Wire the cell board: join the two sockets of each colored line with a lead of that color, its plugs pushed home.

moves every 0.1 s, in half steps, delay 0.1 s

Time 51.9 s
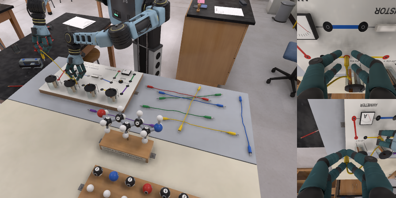C545 R358632479491595470595499470000t519495630i519506630m481509632r481492632e362566571 L398665464491595470595500470020t519518631i519482631m481481631r481520631e471595450

R510504497 L514442529e502484496
R527516490 L527420530r500499500e506468488
R547530483 L542404524e522464476
R571546472 L568396497e545452457
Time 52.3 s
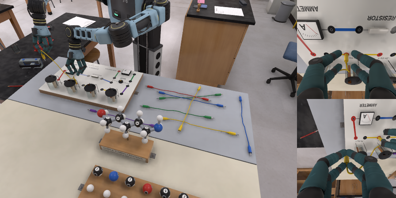C545 R359633479491595470595499470000t519495630i519506630m481509632r481492632e362566570 L400657468490595470595500470020t519518631i519482631m481482631r481519631e472592449

R591560465501500502500 L589392469e571450445
R599570462 L599400449
R594574463 L599410442
R574578473e513518431 L579432452
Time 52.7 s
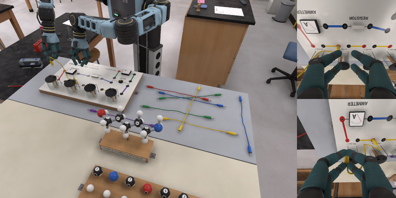C545 R371641474491595471595500470000t519495630i519506630m481509632r481492632e363566562 L411641466490595470595501470020t519518631i519482631m481482631r481518631e482584441

R553576484 L556454468500500497500
R530562493 L533474483
R514548499
hold
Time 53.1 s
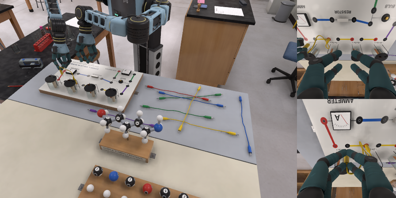C545 R381653470490595471595501470000t519495630i519506630m481509632r481492632e364569552 L422632459490595471595501470020t519518631i519482631m481482631r481518631e492580435

R503514500
hold
hold
hold
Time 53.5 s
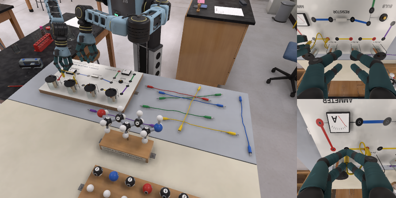C545 R381657470491595471595500470000t519495630i519506630m481509632r481492632e365571551 L422632459491595471595500470020t519518631i519482631m481482631r481518631e493580435

R500508500497500500500
R500516500
R500520500
R500518500499502498500
